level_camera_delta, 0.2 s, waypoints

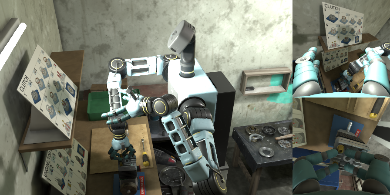R -153 1098 1115, 3 100 -9, 94 0 35, 12, tips 19 -14 109, 19 14 109, -19 14 109, -19 -14 109. L -136 665 953, -82 32 47, 41 -24 88, 112, tips 19 66 131, 19 -66 131, -19 -66 131, -19 66 131. Base. Camera 1305, -2 55 83, 100 3 0

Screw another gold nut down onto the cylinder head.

R507500505500447500499t500500500i500500500m500500500r500500500 L500500500500500500500 B500500500
